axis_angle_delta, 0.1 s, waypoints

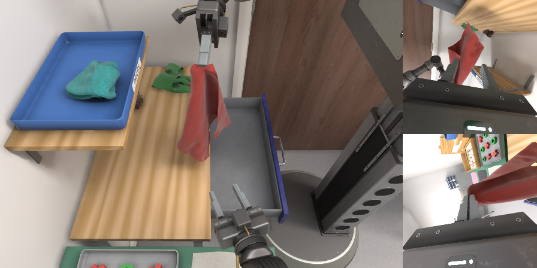R 493 19 1181, 12 91 -41, -6 -40 -91, 2. L 441 231 952, 34 -93 -18, 94 34 0, 50. Base. Camera 477 516 1557, 3 -61 -79, -100 -2 -2

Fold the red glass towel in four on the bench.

right position: 0.0 0.0 0.1; rotation: 0.60 -0.60 -0.53 0.4; gripper: 0.0
left position: 0.0 -0.1 0.0; rotation: 0.77 -0.09 0.63 0.6
base: 0.1 0.0 0.0
